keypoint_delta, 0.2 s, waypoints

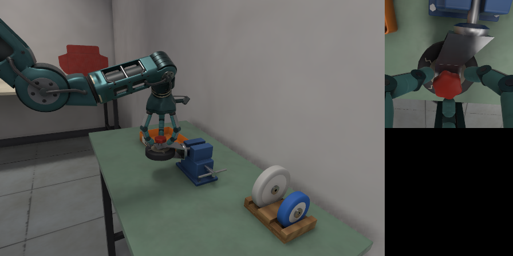R -84 297 665, 0 100 -1, 9 -1 -100, 46, tips 0 -31 152, 27 16 153, -27 16 152. Base. Camera 446, 2 36 93, 100 -6 0

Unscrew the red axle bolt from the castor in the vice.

R498501500538500482464500523t500507500i495497500m505497500 B500500500
